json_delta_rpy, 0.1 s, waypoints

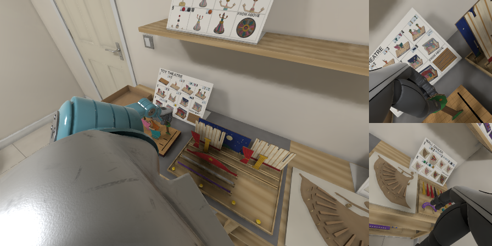R 395 -340 1074, 0 0 -100, 100 0 0, 96, tips 15 -12 123, 21 106 124, 4 106 125. L 288 637 886, 4 6 -100, -87 -48 -7, 2, tips 15 -38 124, 21 -55 125, 4 -55 125. Base. Head 60 45. Camera 74 70 1487, 35 61 -71, 87 -50 0

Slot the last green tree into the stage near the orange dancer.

{"right": {"position": {"x": 0.0, "y": 0.8, "z": 0.0}}, "left": {"position": {"x": -0.2, "y": -0.1, "z": 12.6}, "grip": 0.10, "thumb": {"thumb_x": -0.1, "thumb_y": 4.5, "thumb_z": 0.1}, "index": {"index_x": -0.1, "index_y": -5.4, "index_z": 0.0}, "middle": {"middle_x": 0.0, "middle_y": -5.4, "middle_z": 0.0}}, "base": {"forward": -0.2, "left": 0.2, "turn_left": 0.0}, "head": {"pan": -0.2, "tilt": 0.1}}
